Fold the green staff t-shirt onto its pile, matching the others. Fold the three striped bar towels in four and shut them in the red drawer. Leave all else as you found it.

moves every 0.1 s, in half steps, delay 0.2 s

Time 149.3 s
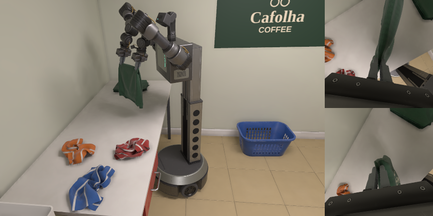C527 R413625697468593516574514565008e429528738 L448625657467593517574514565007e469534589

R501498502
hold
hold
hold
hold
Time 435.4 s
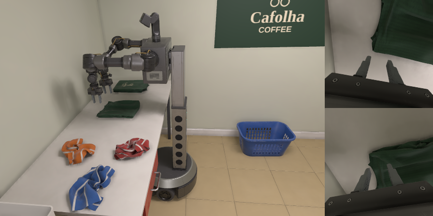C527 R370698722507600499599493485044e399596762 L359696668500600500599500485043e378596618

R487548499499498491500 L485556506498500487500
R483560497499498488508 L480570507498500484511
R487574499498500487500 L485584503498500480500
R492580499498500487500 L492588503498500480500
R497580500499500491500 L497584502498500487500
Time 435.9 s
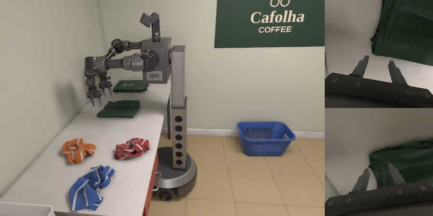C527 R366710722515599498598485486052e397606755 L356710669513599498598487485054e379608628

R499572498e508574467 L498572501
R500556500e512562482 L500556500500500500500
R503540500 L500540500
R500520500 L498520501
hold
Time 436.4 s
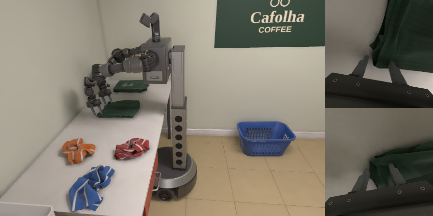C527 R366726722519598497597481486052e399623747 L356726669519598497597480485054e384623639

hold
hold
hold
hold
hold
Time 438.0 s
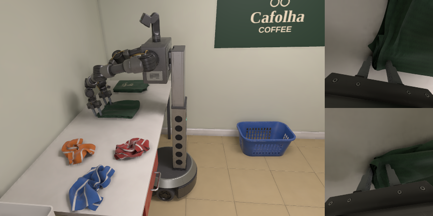C527 R367727722519598497597480486037e399623746 L356727669519598497597480486038e383623638

R510504497499500496495 L512506499499500496494
R512504499 L513506498499500496500
R509504499499500496494 L510506497499500496494
R509504499 L510506497
R507504500499500496494 L509504499500500497494
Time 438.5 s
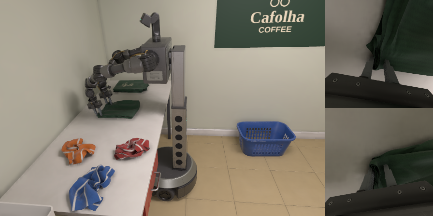C527 R369727721522598497597478486021e399623746 L358727669522597497596477486022e384624639

R507504500 L509506499499500496500
R507506500500500497494 L506506498499500496494
R507504500 L508506497
R507506500500500497496 L509508499499500498495
R507506500 L509508499
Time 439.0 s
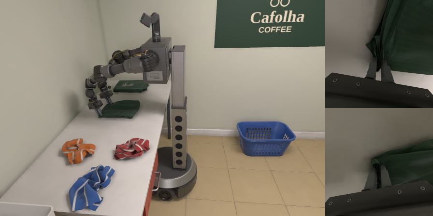C527 R371727721524597497596475486011e400624746 L360727669525597497596475486012e384624639

R509506499499500496500 L509508499500500497500
R508506501 L509508499500500497500
R508506501 L509508499
R506506501499500498500 L506508498499500498500
hold
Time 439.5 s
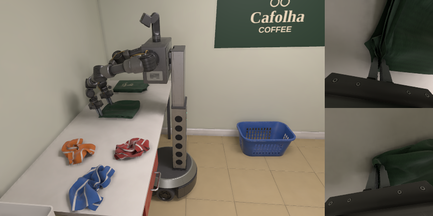C527 R372727721527596496595473486008e400624746 L361727668527596496595473486007e384624639

hold
hold
R503498500501500502500 L503500498501500502500
R506488501501500504500 L506490498501500504500
R506476501501500509500 L508478497500500507500
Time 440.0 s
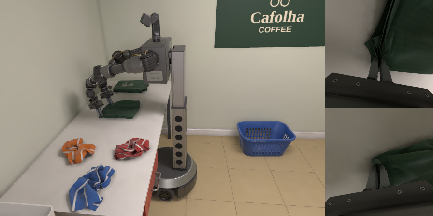C527 R373727721527596496595473486008e400624747 L362727668527596496595473486007e384623638

R507466500503500510500 L509466499501500509500
R510458497501500512500 L512458499503500510500
R510456497501500512500 L512454499503500510500e487468450
R513454498500500510500 L513454498503500510500
R513456498501500509500 L515458497501500509500
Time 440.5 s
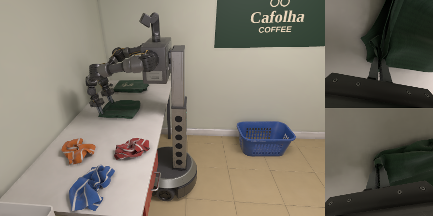C527 R375720720519598497597481486006e399616758 L364720668520598497597480486006e380616627

R512460499501500509500 L515462497501500509500
R512468499501500509500 L513466498500500507500
R510476500 L512474499500500507500
R506482498500500503500 L509482499
R502490499 L504492499
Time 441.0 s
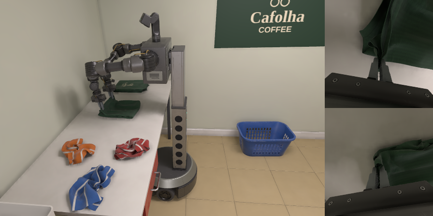C527 R377710720511599498598489486006e400609765 L367710667512599498598488485006e378609619

hold
hold
hold
hold
hold
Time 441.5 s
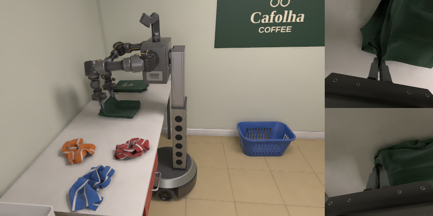C527 R378708720510599498598489486006e400608765 L368708667511599498598489485006e378608619

hold
R498508501502500499500 L500506500
R496518501500500497500 L498514501500500497500
R493528500499500496500 L497522502499500496500
R490536500500500493500 L495528503499500496500
R487542499500500493500 L496534505499500496500
R486544500500500493500 L495536503500500493500
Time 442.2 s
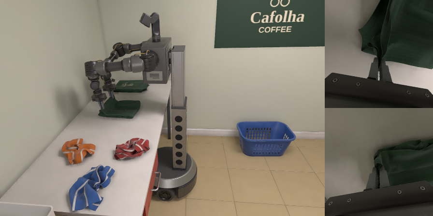C527 R377712720513599498598487486006e399612762 L367711667513599498598487486006e378611621

R488542501500500493500 L495534503
R490534500498500494500 L495528503499500496500
R493526500499500496500 L497520502499500496500
R496520501 L498514501
R497510500 L498508501
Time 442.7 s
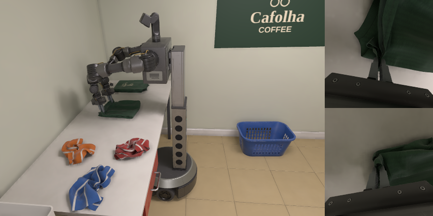C527 R373723720520598497597480486006e399620755 L366720668518598498597482486006e380617626

R498502501500500500500
R500500500
hold
hold
hold
hold
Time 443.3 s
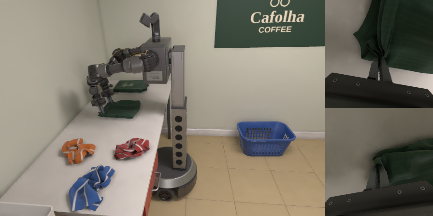C527 R373724720520598497597480486006e399621753 L366721669518598498597481486006e380618627

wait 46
L496506508
L493514515499500498500
R500500500 L495516513
L497514507498500501509
L496506501
L493500500500500500524
L486496500
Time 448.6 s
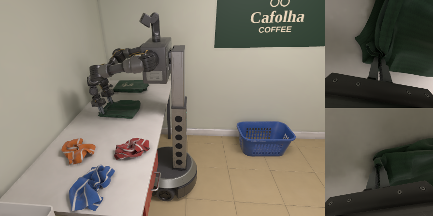C527 R373724720520598497597480486006e399621753 L365724671519598497597481486010e381620631

L482496503500500500521
L481496504
L482496503500500500515
L482496503
L484496502
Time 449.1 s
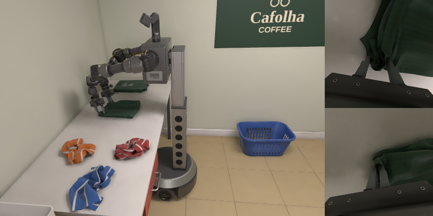C527 R373724720520598497597480486006e399621753 L361723671519598497597481486059e382620635

hold
L496498501
hold
hold
hold
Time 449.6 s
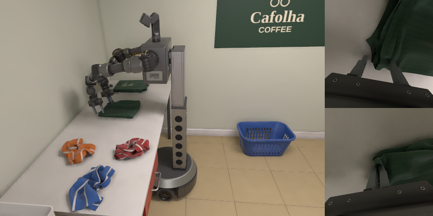C527 R373724720520598497597480486006e399621753 L358722672519598497597481486059e382620637

L502510499
L502518499500502497500
L502522499
L500518500
L502514499
L500510500
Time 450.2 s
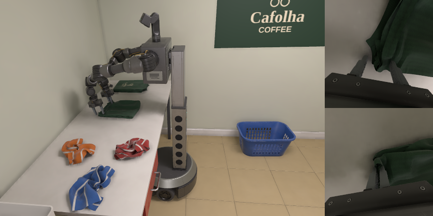C527 R373724720520598497597480486006e399621753 L358726671520598497597479485059e384623639

hold
L502510499
hold
hold
L502510499
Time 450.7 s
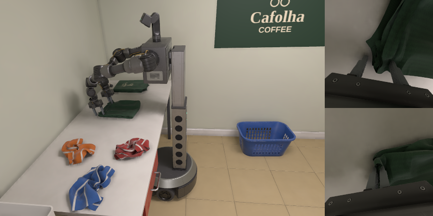C527 R373724720520598497597480486006e399621753 L358726671519598497597480485058e384624639

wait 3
L504510499499500496495
L506510498499500496490
L509510499498500494500
L513510498500500493491
L515510497
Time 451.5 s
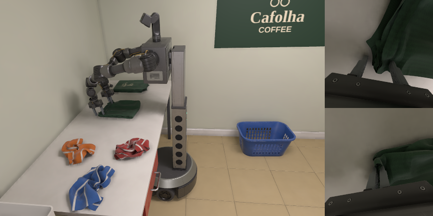C527 R373724720520598497597480486006e399621753 L358727671520598497597480485048e384624640

L518510497500500493494
L519510496
L518508497499500491493
R499500498 L519510496
L517508496500498493495
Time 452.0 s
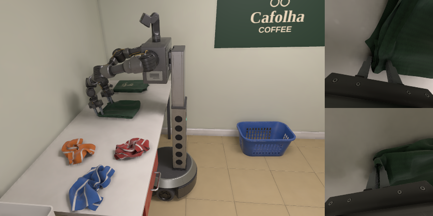C527 R373724720520598497597480486006e399621753 L359727671522598497596478485032e384624640

R500500500 L518510497
L516508498498500494494
L516508498
L513508498499500496494
L512508499499500496500
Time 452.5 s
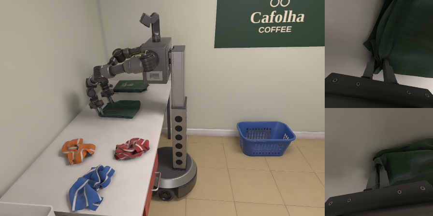C527 R373724720520598498597480486006e399621753 L362727671525597496596475486021e384625640

L510508497499500496493
L510510497499500496500
L510510497499500496495
L510510497
L510512497500500497495
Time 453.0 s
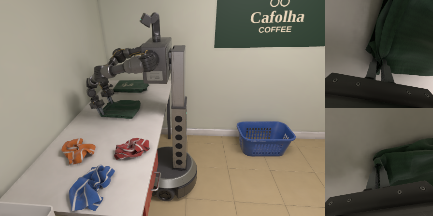C527 R373724720520598497597480486006e399621753 L364727671528596496595472486010e385625641

L511512495500500497495
L509514496
L507512495499500498500
hold
hold
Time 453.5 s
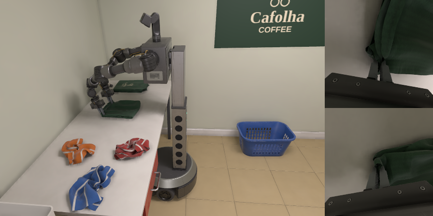C527 R373724720520598497597480486006e399621753 L365727671530595496594470485007e385625640

hold
hold
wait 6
R500500500 L504506495498498501500
R500496500 L504498495499498506500
R501492502499500498500 L504486495500500510500
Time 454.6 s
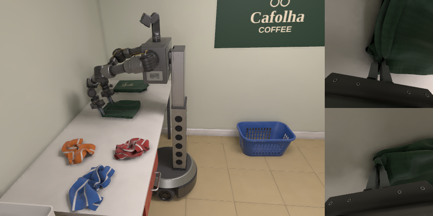C527 R373724720520598497597480486006e399621753 L365726671530595496594470486007e384625640

R503486500e497484507 L504474495502500513500
R506480501500500500500 L505462494503500515500
R507474500501500504500 L507456493503500515500
R510466500500500507500 L510452493502500513500
R512460499501500509500 L513454494501500512500
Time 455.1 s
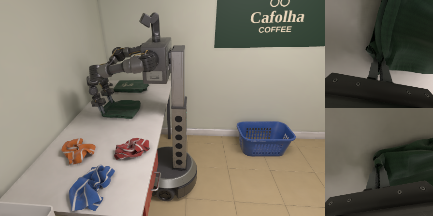C527 R374719720519598497597481486006e399617756 L367719669518598497597482485006e380617627

R514458500501500509500 L515458494501500509500
R513460498501500509500 L514462495500500507500
R512466499500500507500 L513472494501498504500
R509474499501500504500 L509480496501500504500
R507486500 L505490497
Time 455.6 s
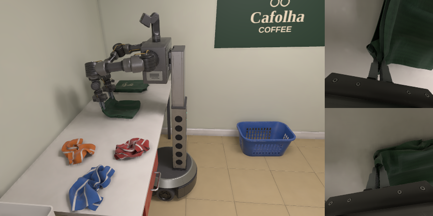C527 R377710720512599498598488486006e399610764 L370710668511599498598488485006e378610619

hold
R500500500
hold
hold
hold
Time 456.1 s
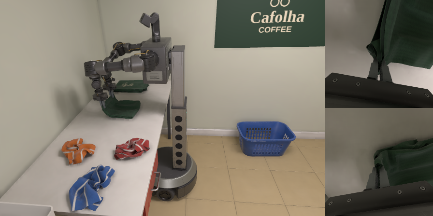C527 R378708720511599498598489486006e400609765 L370708667510599498598490485006e378609618

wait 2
R506490498501500502500 L506490498
R513478498 L512478499501498502500
R520464498501500504500 L519462496
R525454497 L525454497501500504500
R529446496500502503500 L528446497501500504500
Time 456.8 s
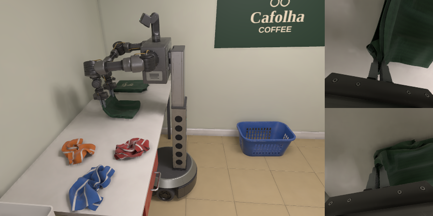C527 R380704720509600499599491486006e400606767 L373703667510600499599490486006e378606616

R529442496501502504500 L529442496501500504500
R529442496501500504500e505450514 L531440495500498503500
R531440495 L531440495500500503500
R531440495502500503500 L531440495500500503500e504440495
R531440495e507438503 L531440495501500504500e505432494
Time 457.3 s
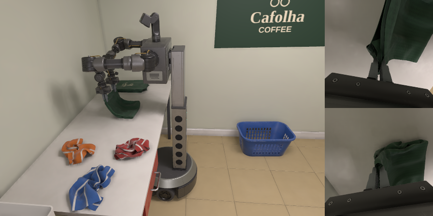C527 R387690719506600499599494485006e401595771 L379690666506600499599494486006e378597611

R534440496501500504500e508434501 L534440496e508438494
R537440496e511442505 L535442494500500503500
R537442493500500503500e512452506 L535440494
R534440493 L534440496500500503500
R531440495501500502500 L531440495e516434498
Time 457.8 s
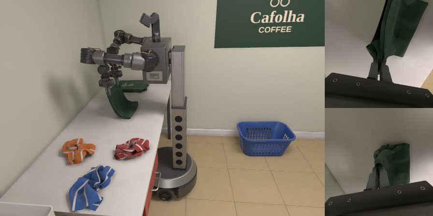C527 R396674717502600500599498485006e403581772 L389674665503600500599497486006e379582610

R528438497501500502500 L528438495501500504500e520424498
R522438497501500504500e521432495 L522438497e521432495
R515438497e525426494 L516438498e519448492
R506436498501500504500e527432496 L504436499501500504500
R499436498501500504500e526446501 L499436498
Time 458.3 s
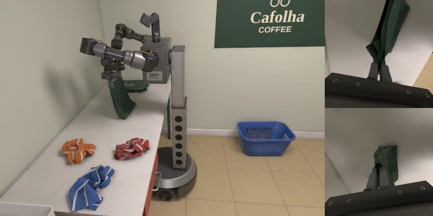C527 R402658716499600500599501485006e408566772 L394658664500600500599500486006e384567608

R496436501501500504500 L496436501502500506500
R494434502501500504500 L494434502500500507500
R491432501502500506500 L492432503500500507500
R490434503502500506500 L490434503499500506500
R487438502502500506500 L485438503501500504500e533446491
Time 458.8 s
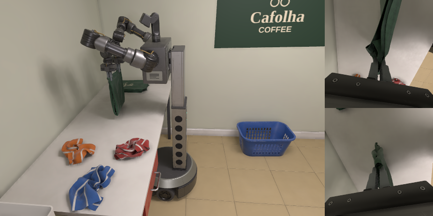C527 R400642717494600501599506485006e415554773 L393642664495600501599506486006e390555606

R486448500501500504500 L484446502501500504500e538444495
R487460502e523466498 L486458500501500504500e531456495
R490470503501500502500e521470495 L488470501e518476497
R494484502e514480495
R497494500 L497496500
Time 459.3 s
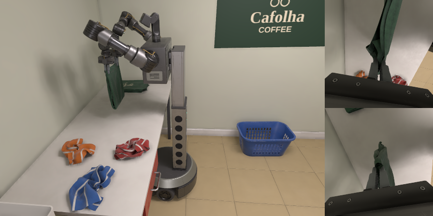C527 R397631717492600502599509485006e421545773 L389631665492600501599508486006e397544604

hold
hold
hold
hold
hold
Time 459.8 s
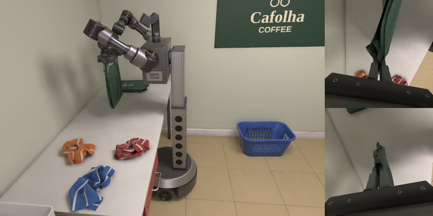C527 R397631717492600502599508485006e421544772 L389631664492600501599508486006e397544604

hold
hold
R500500500
hold
hold
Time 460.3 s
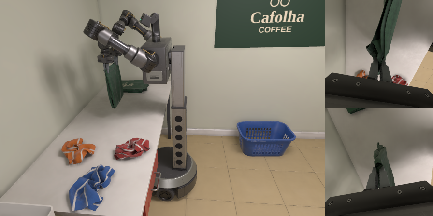C527 R397631717492600502599509485006e421544772 L389631664492600501599508486006e397544604

hold
hold
hold
hold
hold
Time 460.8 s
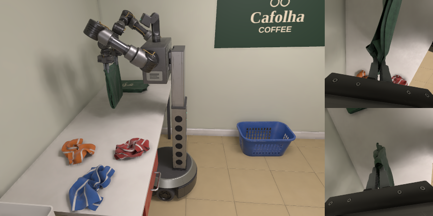C527 R397631717492600502599509485006e421544772 L389631664492600501599508486006e397544604

hold
hold
hold
hold
hold
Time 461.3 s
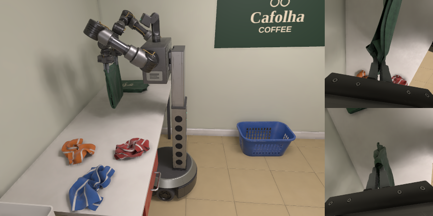C527 R397631717492600502599509485006e421544772 L389631664492600501599508486006e397544604

hold
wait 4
B497500499
B489500499
R502498499 L503498500501498502500 B478500499
B466500500
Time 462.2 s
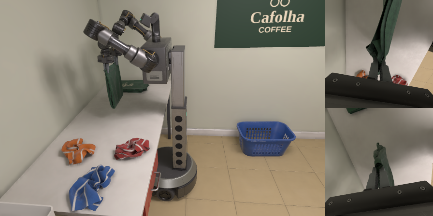C527 R397631717492600502599508485006e423544772 L389631665492600501599508485006e399544604

R512494496500500503500 B455500500
L512494496 B446500500
B439500499
B434500499
R501500502 B432500499
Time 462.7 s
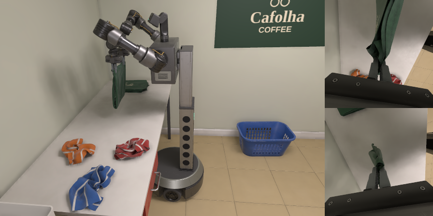C527 R419631714491600502598509485006e447544769 L411631661491600502599509486006e422544600

B432500499
B433500499
B437500499
B444500499
B452500499
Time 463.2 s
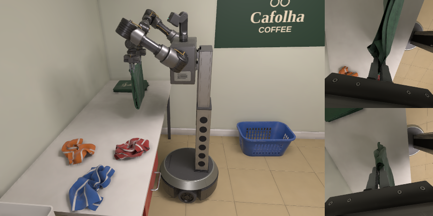C527 R457631709491600502598509485006e481544764 L449631656491600502599509486006e456544595

B463500500
B473500500
B485500500
B495500497
B500500491
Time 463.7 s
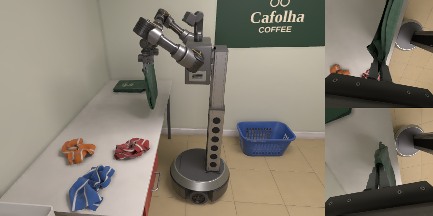C527 R474631706491600502598509484006e499544761 L466631653491600502599509486006e474544593

B501500480
R500500503 B501500468
R505498504 L503498505 B500500457
L506498505498502501500 B500500448
L503498505 B500500440
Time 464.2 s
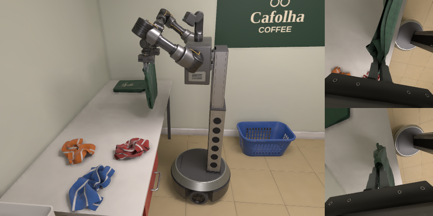C527 R478631714491600503597509476006e507544768 L465631663492600503597509478006e468544602

R501500502 B500500432
B500500427
B500500421
R503498500 B500500419
R504498502 B500500417
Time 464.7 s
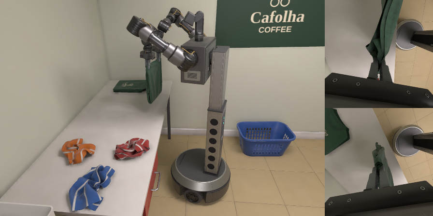C527 R493631737492600504588509453006e535544782 L468631690492600504588509454006e456544631

B500500417
B500500417
B500500422
B500500425
B500500430
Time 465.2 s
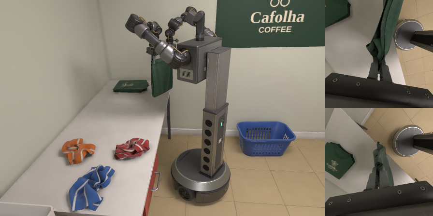C527 R516631757494600506572509432006e571544789 L479631718493600506573509432006e452544667

B500500437
B500500446
B500500456
B500500465
R496498498 L498500497 B500500476
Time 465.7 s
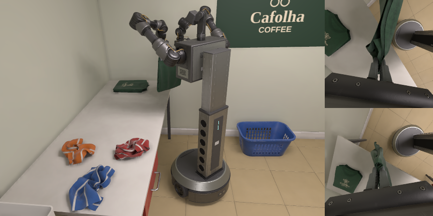C527 R540631769495600508554509416006e598544787 L495631740495600507554509416006e455544694

L498500497 B500500487
R496500498 B502500497
L498498497 B509500506
B519500514
L495502503 B530500521
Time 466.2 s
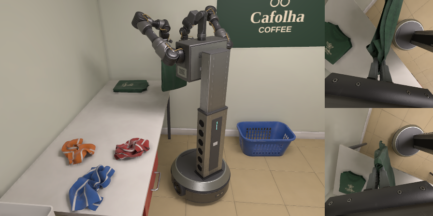C527 R544631770495600508550509414006e602544787 L499631744495600508550509414006e456544700

L493504507499500498500 B540501528
R493502507 B549501534
B556502538
B562502541
L496500498 B567503545
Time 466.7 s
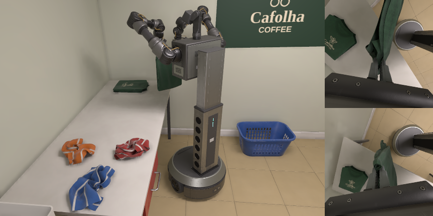C527 R521631785495600507559509419006e578544807 L479631754495600507559509420006e441544705

R499500498 B570503547
B570503547
B570503546
B569503546
B565503544
